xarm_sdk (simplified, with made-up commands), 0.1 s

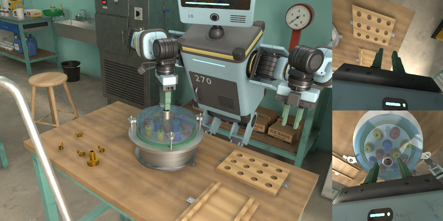R 530 35 1071, 0 1 -100, -58 -81 0, 51. L 431 461 1092, 1 -1 -100, -5 100 -1, 25. Base. Camera 1315 649 1522, -71 -55 -43, -62 79 1
right.set_servo_cartesian([529.9, 35.1, 1071.3, -179.8, 0.3, -35.6])
right.set_gripper_position(391)
left.set_servo_cartesian([431.1, 461.3, 1092.3, -179.4, 0.5, -177.3])
left.set_gripper_position(194)
base.move(0.0, 0.0, 0.0)

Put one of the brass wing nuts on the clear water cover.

right.set_servo_cartesian([529.9, 35.0, 1071.5, -179.8, 0.3, -35.6])
left.set_servo_cartesian([431.1, 461.1, 1092.3, -179.4, 0.5, -177.3])
base.move(1.0, -1.0, 0.0)
